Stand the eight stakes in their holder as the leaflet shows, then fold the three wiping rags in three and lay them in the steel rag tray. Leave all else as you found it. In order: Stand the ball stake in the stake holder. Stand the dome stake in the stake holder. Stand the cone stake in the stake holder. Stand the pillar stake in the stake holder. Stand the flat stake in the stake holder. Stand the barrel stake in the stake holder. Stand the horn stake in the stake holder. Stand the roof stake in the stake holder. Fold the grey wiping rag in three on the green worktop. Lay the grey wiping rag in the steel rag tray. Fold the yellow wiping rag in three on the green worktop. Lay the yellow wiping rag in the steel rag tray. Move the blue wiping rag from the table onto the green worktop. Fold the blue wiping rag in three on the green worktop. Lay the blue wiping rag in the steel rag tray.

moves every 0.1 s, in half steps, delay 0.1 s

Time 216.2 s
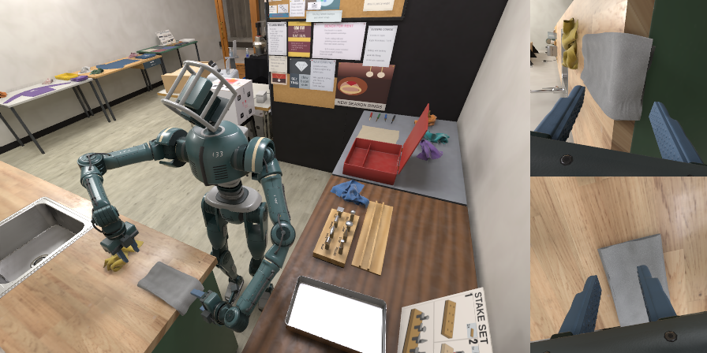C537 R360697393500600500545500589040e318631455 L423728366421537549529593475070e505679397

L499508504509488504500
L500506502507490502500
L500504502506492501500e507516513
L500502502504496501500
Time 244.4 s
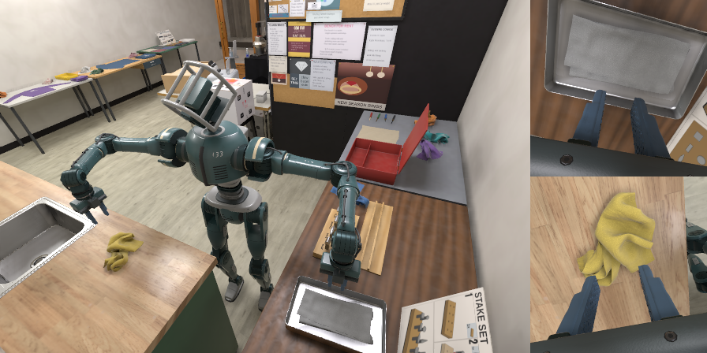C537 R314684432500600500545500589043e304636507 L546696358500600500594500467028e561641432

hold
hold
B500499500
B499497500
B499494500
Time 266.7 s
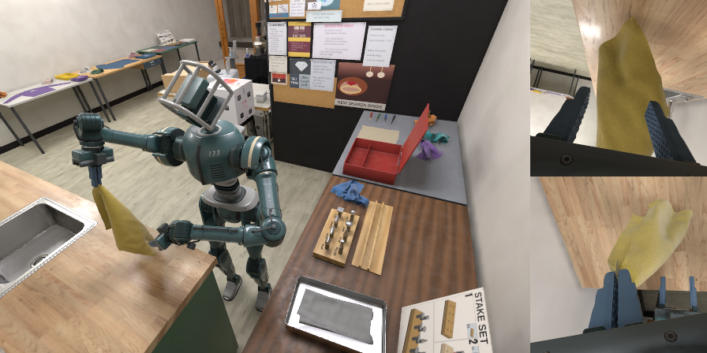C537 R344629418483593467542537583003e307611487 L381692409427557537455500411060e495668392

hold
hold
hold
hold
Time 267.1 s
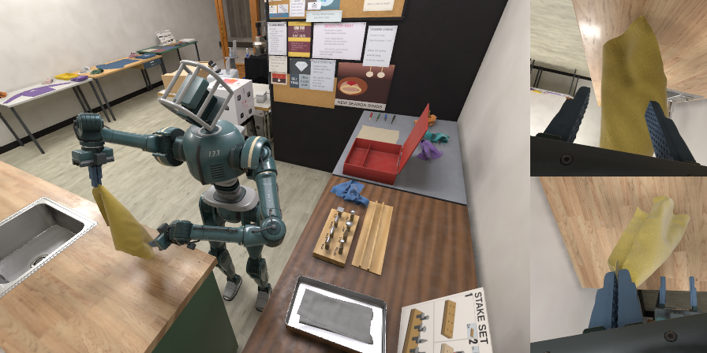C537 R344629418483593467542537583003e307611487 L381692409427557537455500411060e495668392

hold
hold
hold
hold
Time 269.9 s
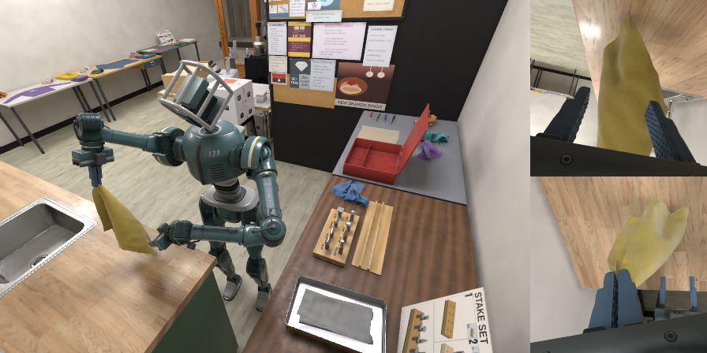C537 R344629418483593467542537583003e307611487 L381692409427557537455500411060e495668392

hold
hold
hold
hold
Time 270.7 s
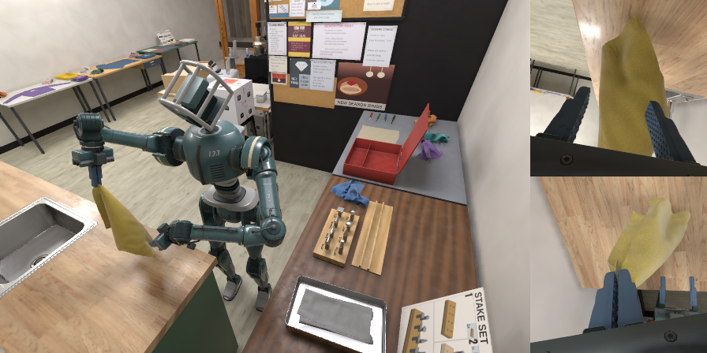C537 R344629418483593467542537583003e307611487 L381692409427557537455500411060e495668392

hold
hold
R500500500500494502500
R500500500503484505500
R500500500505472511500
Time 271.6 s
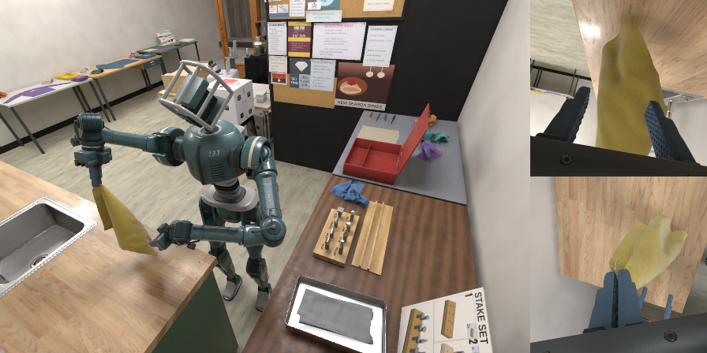C537 R344629418483593467504535594003e307611486 L381692409427557537455500411060e495668392

R500500500512434524500
R500500500512432524500
R500500500512432524500
R500500500512434524500e500502498
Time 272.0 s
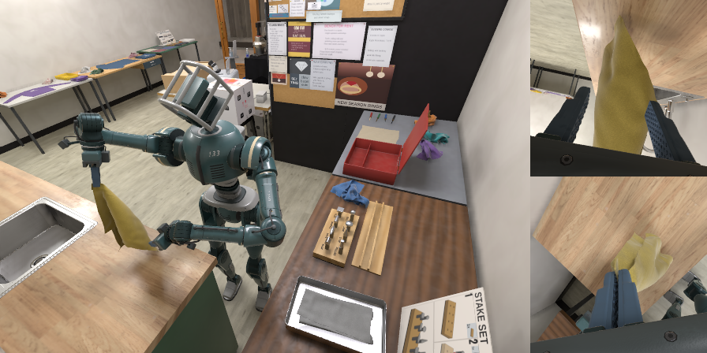C537 R344629418483593466446520582003e307613485 L381692409427557537455500411060e495668392

R500500500512438524500
R500500500512442522500
R500500500511448518500
R500500500508456515500e500498502
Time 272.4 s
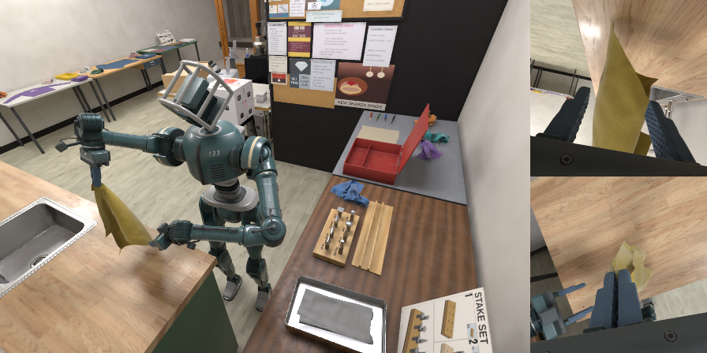C537 R344629418483593466417504555003e307613485 L381692409427557537455500411060e495668392

R500500500507464513500e502490508
R500498500504474509500
R500498500503482505500e502492508
R500500500503490503500
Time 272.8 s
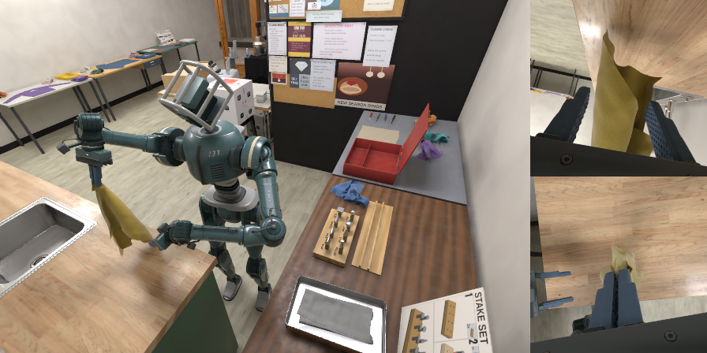C537 R344629418483593466406495533003e307612485 L381692409427557537455500411060e495668392

hold
hold
hold
hold
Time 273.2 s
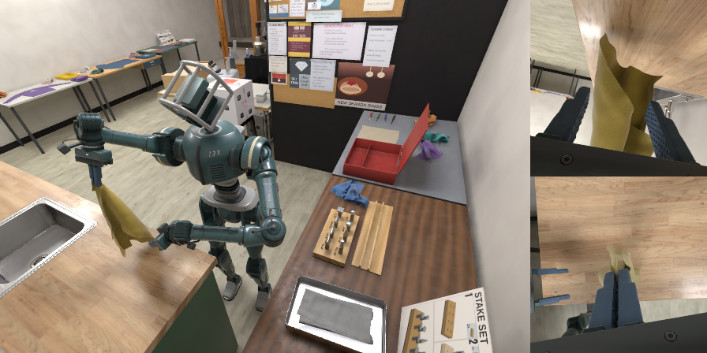C537 R344629418483593467405493530003e307611486 L381692409427557537455500411060e495668392

hold
hold
hold
hold
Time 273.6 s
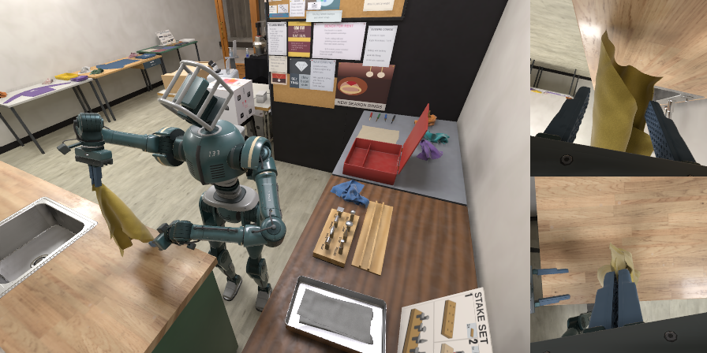C537 R344629418483593467405494530003e307611486 L381692409427557537455500411060e495668392

hold
hold
hold
hold
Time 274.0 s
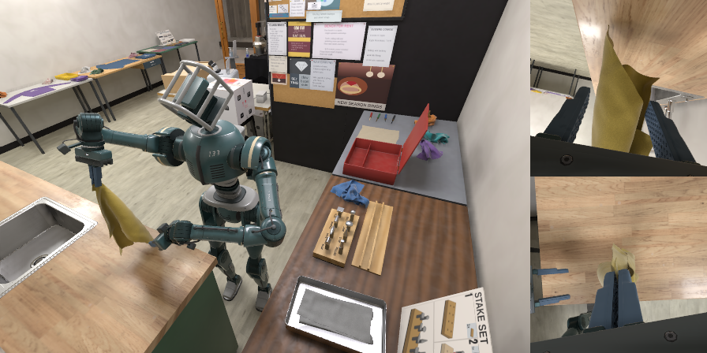C537 R344629418483593467405494530003e307611486 L381692409427557537455500411060e495668392

hold
hold
hold
hold
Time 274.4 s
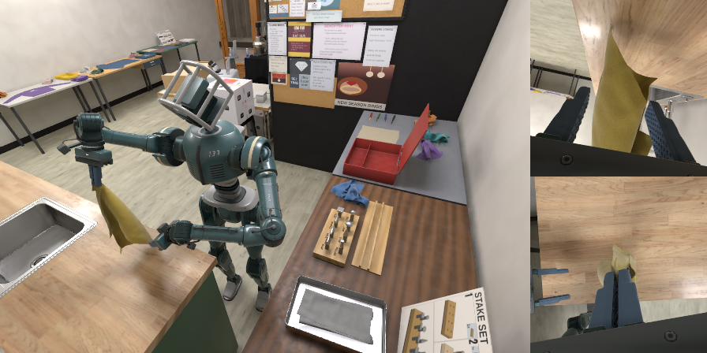C537 R344629418483593467405494530003e307611486 L381692409427557537455500411060e495668392

hold
hold
hold
hold
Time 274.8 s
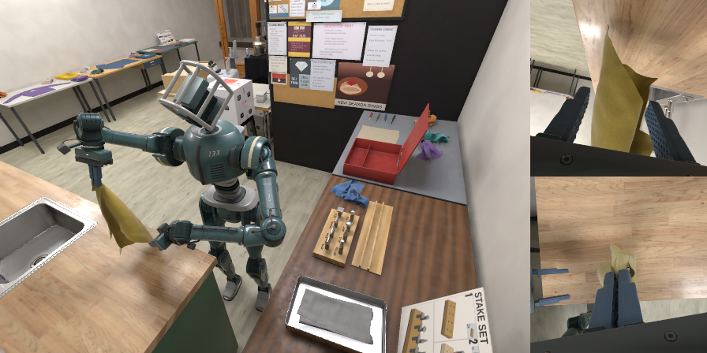C537 R344629418483593467405494530003e307611486 L381692409427557537455500411060e495668392

hold
hold
hold
hold
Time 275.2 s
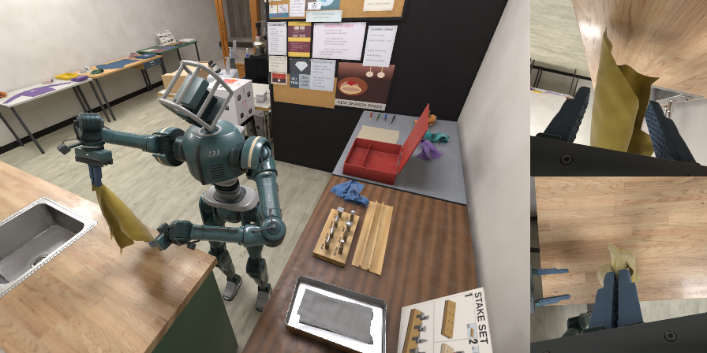C537 R344629418483593467405494530003e307611486 L381692409427557537455500411060e495668392

hold
hold
hold
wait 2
L493494496500502502482
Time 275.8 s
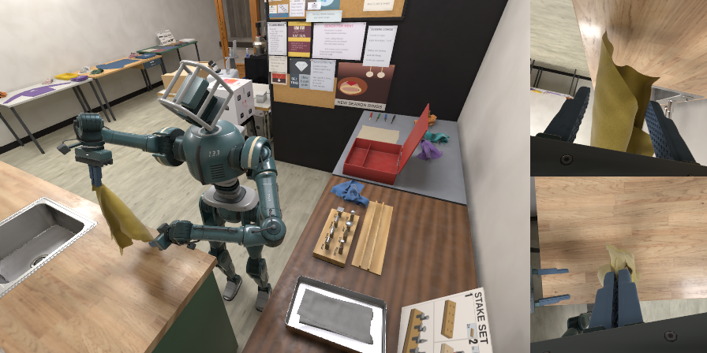C537 R344629418483593467405494530003e307611486 L381692409427557537455500411060e495668392

L483486490499504506500
L473480482498506511500e477498497
L465474476497508513500
L460468473497510513500
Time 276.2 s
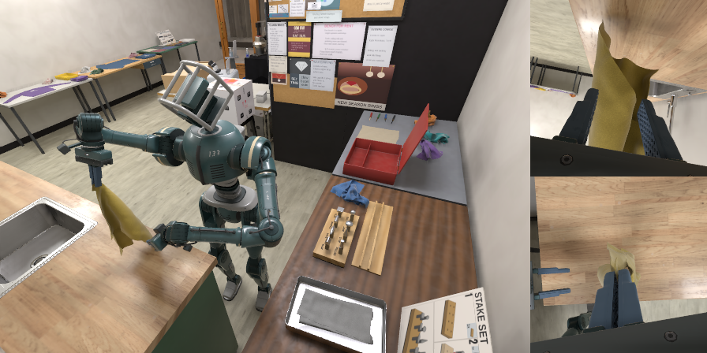C537 R344629418483593467405494530003e307611486 L377689407426554539452497412042e492668392

L458466471497510515500
L457466469497510515500
L457466469497510515500
L456466472496508515500
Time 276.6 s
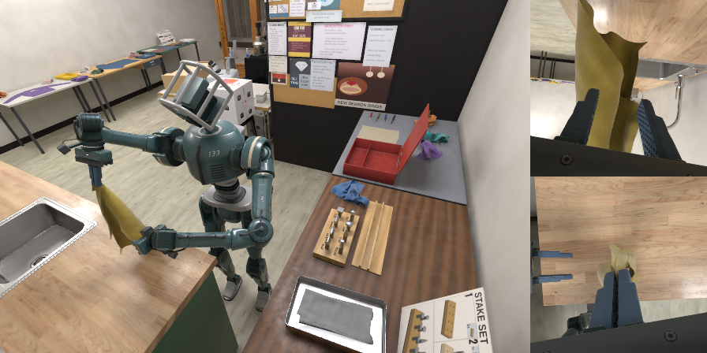C537 R344629418483593467405493530003e307611486 L368682400423547544446490417042e483669392

L456468474496508515500
L456476482497510515500
L457486492497510515500
L462496503497508515500
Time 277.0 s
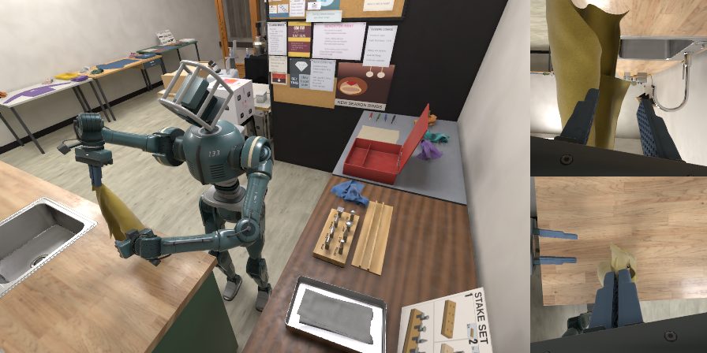C537 R344629418483593467405493531003e307611486 L358675395422538550440481422042e468668394

L468504512498506511500
L477506514499504506500e479502507
L484506510499502504500
hold
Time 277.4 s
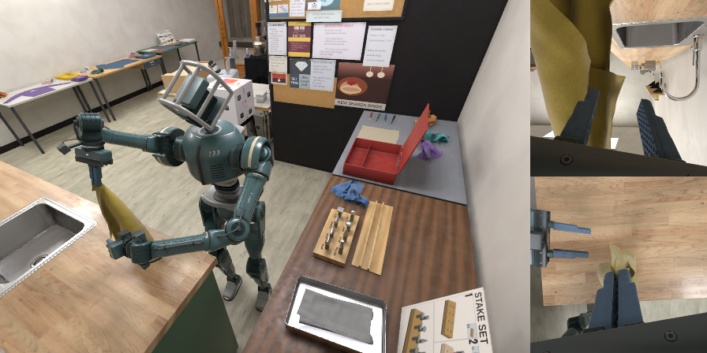C537 R344629418483593467405494531003e307611486 L352675397422533553438476425042e463669396

L498500500500500502500
L500500500
hold
hold
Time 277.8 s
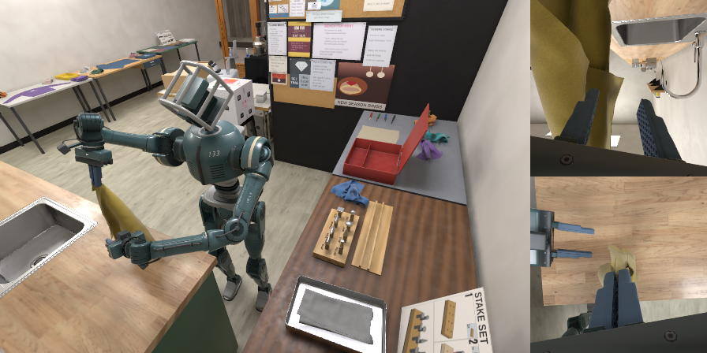C537 R344629418483593467405494530003e307611486 L351676397422531554439475425042e462670396

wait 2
L498500500
L493504506
L486508510
L479510515
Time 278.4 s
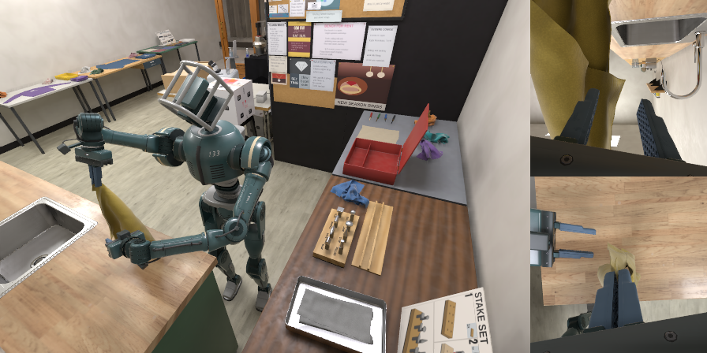C537 R344629418483593467405494530003e307611486 L350676398422532554439475425042e462670397

L474512519
L474514519
L476514518
L479512515
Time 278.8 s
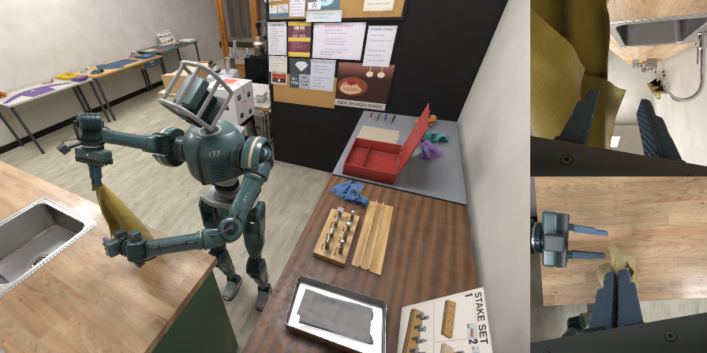C537 R344629418483593467405494530003e307611486 L343679402422531554438475425042e456671400

L484508510
L493504506
hold
hold
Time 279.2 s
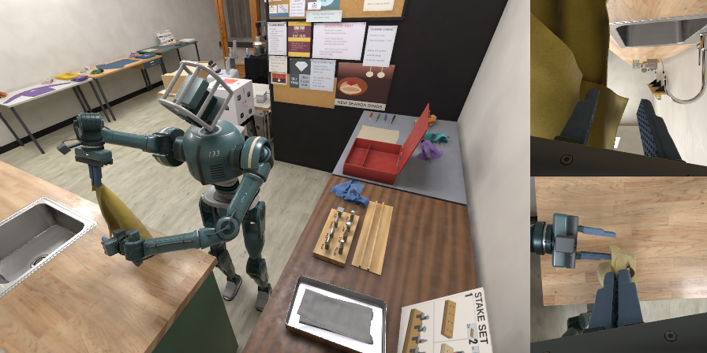C537 R344629418483593467405494530003e307611486 L341681404422532554438475425042e454671401

hold
L500500500500500500460
L500500500500500500460
L500500500500500500460
hold
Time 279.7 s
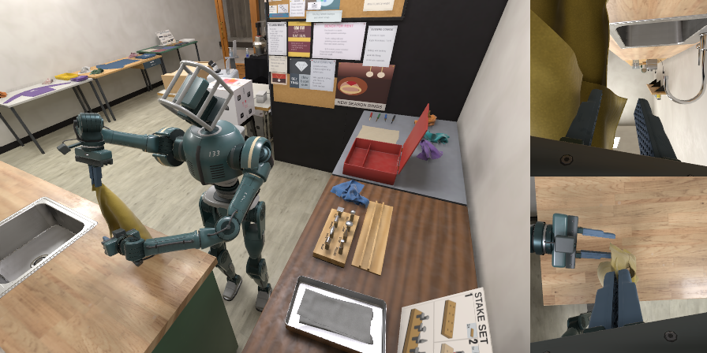C537 R344629418483593467405494530003e307611486 L341681404422532554439475425031e454672401

hold
hold
hold
hold
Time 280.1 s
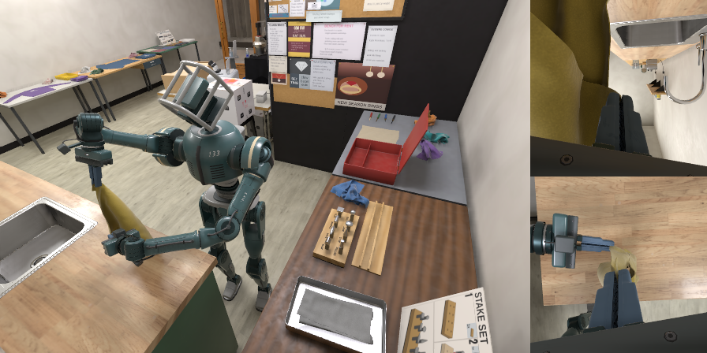C537 R344629418483593467405494530003e307611486 L341681404422532554439475425002e454672401

hold
hold
hold
hold
hold
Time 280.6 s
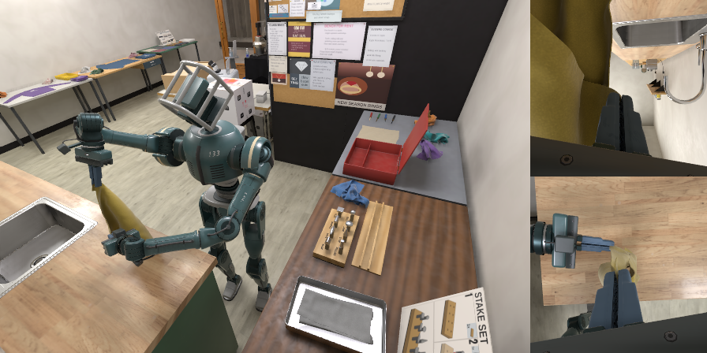C537 R344629418483593467405494530003e307611486 L341681404422532554439475425002e454672401

R499496502501502498500 L504494499500498498500
R495492505501504496500 L510490498497498497500
R492488510502506491500 L514484497495498495500
R491486513503508489500 L517480496495498495500
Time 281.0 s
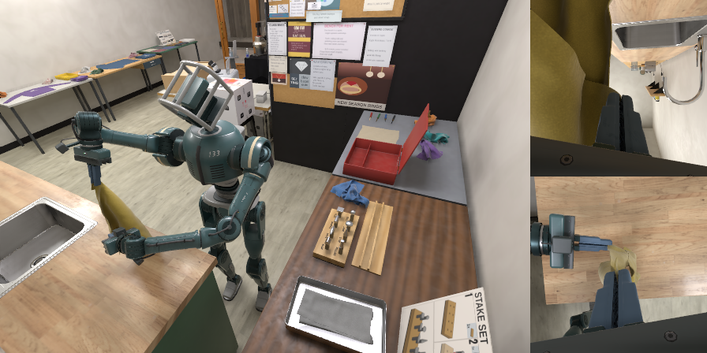C537 R344628418485593468406496532003e307611486 L343679404422534552439475425002e456671400

R487484514505510488500 L521476495494496493500e526476479
R485484514507512486500 L525474494494494491500e529470476
R485484514506514482500e498496517 L529470493494494491500e529468476
R481484517505514480500e499494523 L532466494493496489500
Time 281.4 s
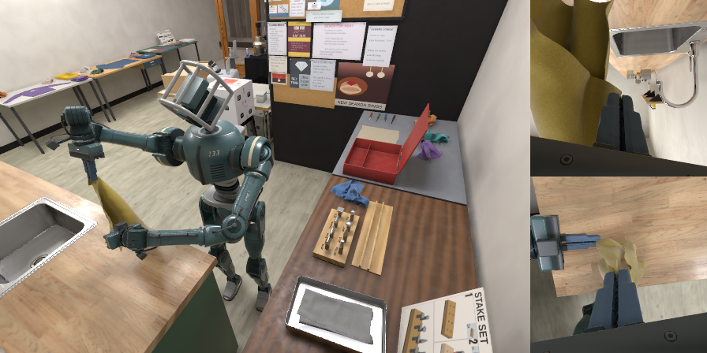C537 R340624422494596474409506542003e307611489 L348673402422541547441474424002e463664394

R480488517507516478500e498500519 L535460493491494488500
R479494515509518477500 L537456491488492486500
R481500513510520475500 L539456491488492486500
R482504511510520475500 L539458491490492486500
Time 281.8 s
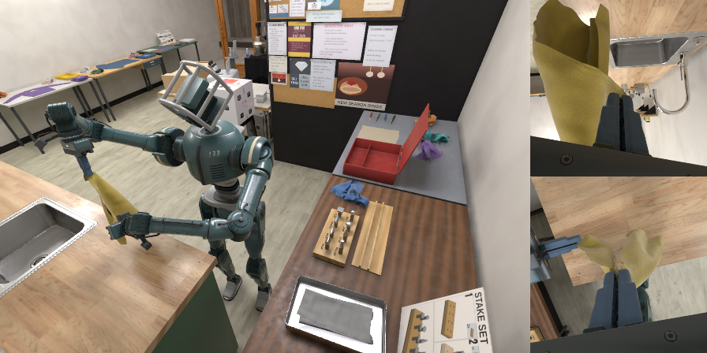C537 R336622425508598480418518554003e306613493 L357663400424553538443474422002e470654389

R483510508510520475500 L537458491490492486500
R487518505510520475500 L535458491488492486500
R488524501508522473500 L535458491488492486500
R491528498508522473500 L535460491488492486500
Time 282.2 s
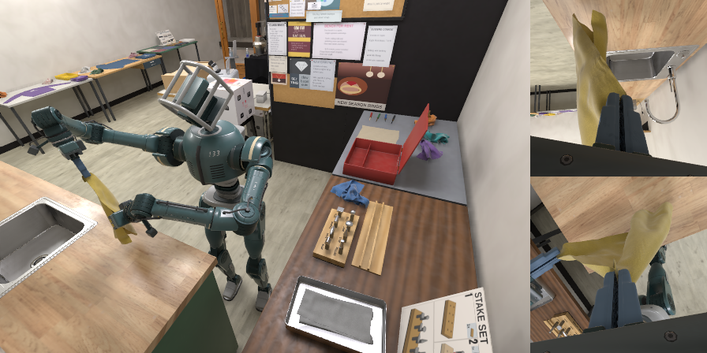C537 R332626426525596485432528568003e304617495 L365653398428563529445474421002e475643387

R495532495510520475500 L533462492488492486500e516446498
R498536492510520475500 L532464494488492486500e513442501
R501538487508520475500 L530466495488492486500
R503542487508520475500 L528466495488492486500
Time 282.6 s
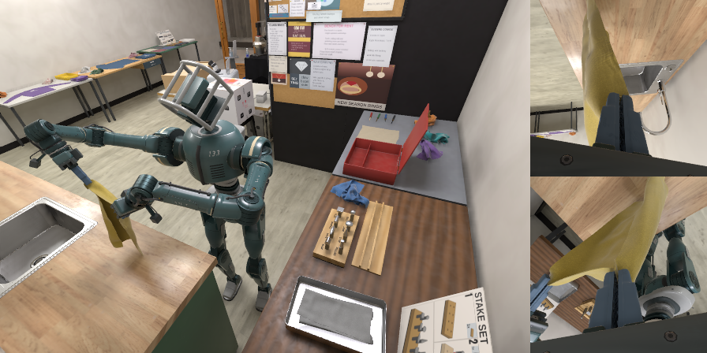C537 R332633425539591487448533579003e303621497 L371646397433572519447472420002e478634387

R509542485508520473500 L526468496488492486500
R515542486508520473500 L523472494490490486500
R520540489510520475500 L521474495490490486500
R523536492510520475500 L520474497488492486500
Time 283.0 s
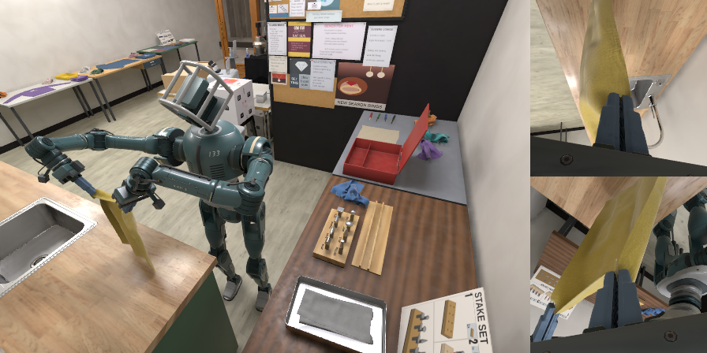C537 R334642422554583486468536587003e301626499 L377639396440580509450472418002e479624389

R525534492510520475500 L518476498488492486500
R527536491508520475500 L516476500488490486500
R528538489508522475500 L516478498488490486500
R530538489510520475500 L514480499488492484500
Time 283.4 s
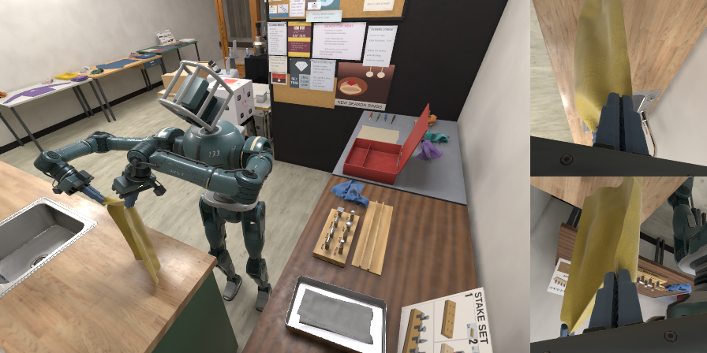C537 R341651419569570482491533594003e300632503 L381633396450587497453469417002e478614392

R532538486510520475500 L512482499488492484500
R533538484510520475500 L512482499488492486500
R535536485510520475500 L511482502489490488500
R537536485508520475500 L511484502488490486500
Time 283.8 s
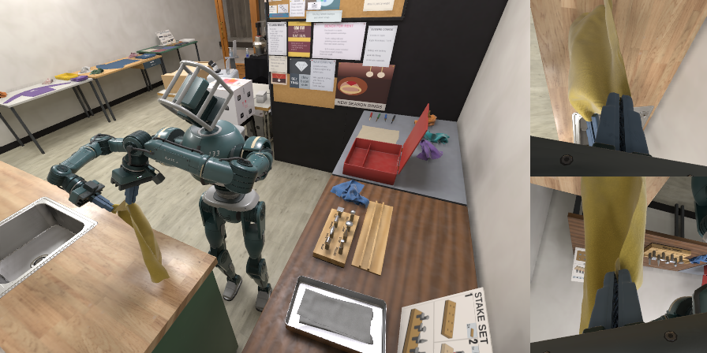C537 R348658416577559477509526596003e300635504 L383630396459591488454468417002e475608394

R537534483509520477500 L509484502488492486500
R536530481509520479500 L507486502489492488500
R536526481509518479500 L506486501489492490500
R535524483508516482500 L506488501489494490500
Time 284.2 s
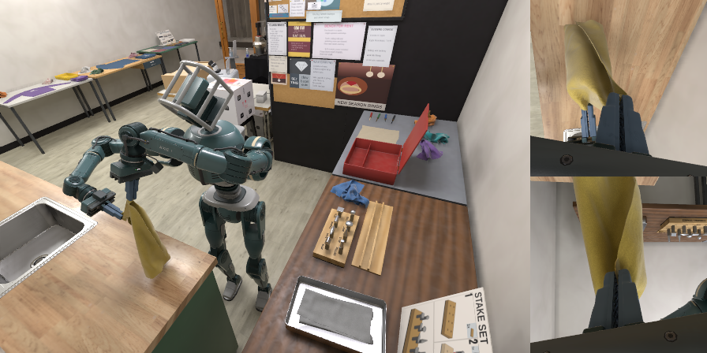C537 R357664412583546468528516595003e300638505 L385627397470593478456466417002e472602398

R532522486506514484500e501500496 L506490501491494490500
R530518487506512484500 L504488501494494491500
R526514488505510486500 L502490501494494493500
R522514488506510490500 L502492501495496495500
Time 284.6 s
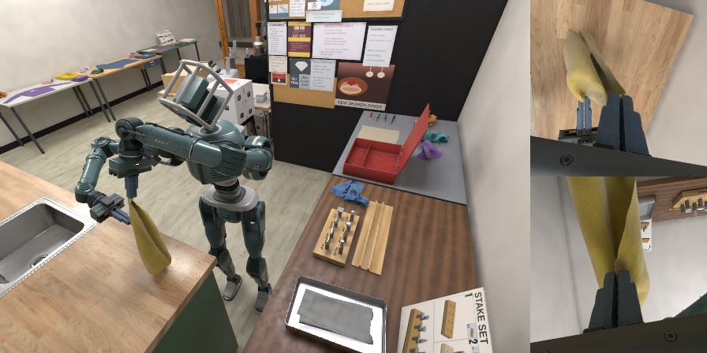C537 R364668409585536461539506592003e300639504 L386626397478593471457464417002e468598401

R518512491504508493500 L502492501495496495500
R517510494502506493500 L502494501
R513506495503504495500 L502494501497498497500
R509506496501502498500
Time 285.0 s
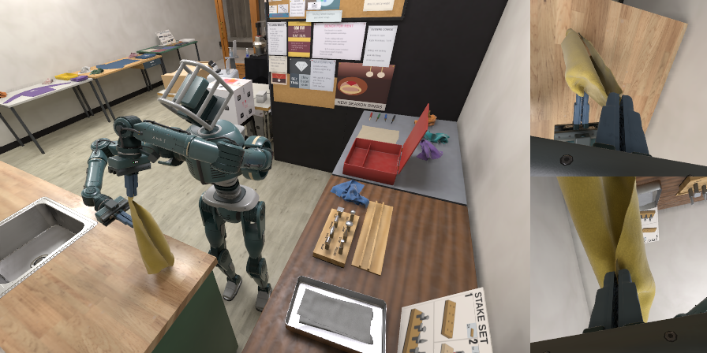C537 R368669407585531457545500589003e300640502 L386625398483593468458463417002e466596403

hold
R502504500500500502500
hold
hold
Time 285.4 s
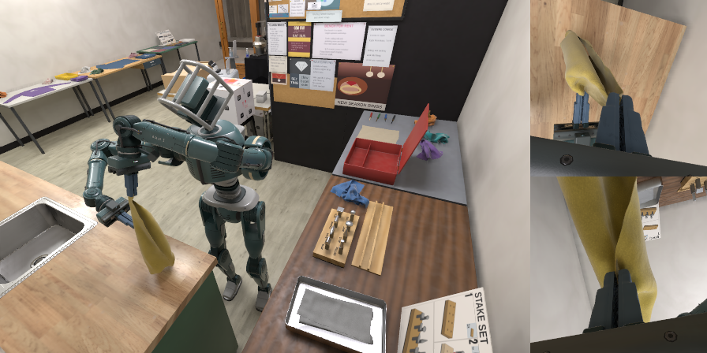C537 R369670406585530457546500589003e300641502 L386625398483593467458463417002e466596403

hold
hold
R497506503500500502540
R491510506500500502540
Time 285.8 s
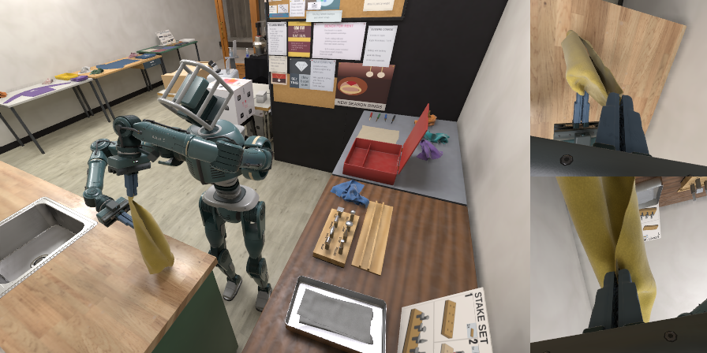C537 R369670407585530457546500589003e300641502 L386625398483593467458463417002e466596403

R486514510500498502540
R482512511
R476516512
R473518515
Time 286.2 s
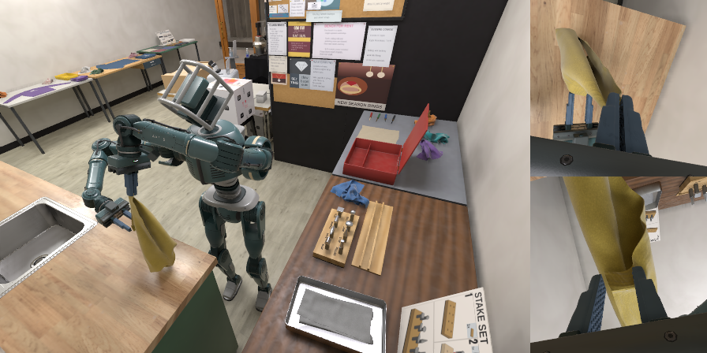C537 R365673409585531457545500589035e300641504 L386624398483593467458463417002e466596403

R473520515
R473520515
R478514512
R485510508
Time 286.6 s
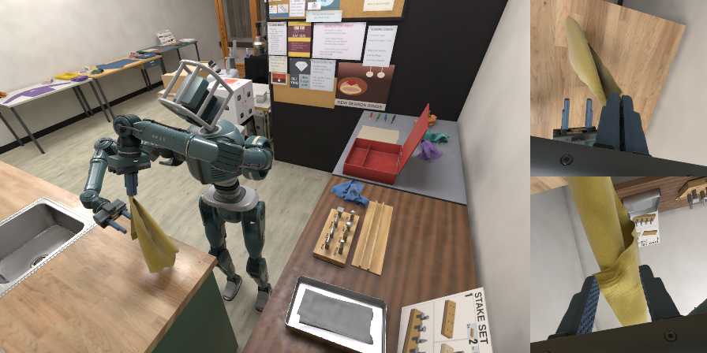C537 R358677412585531457545500589044e300642508 L386624398483593467458463417002e466596403

hold
hold
R500500500
hold
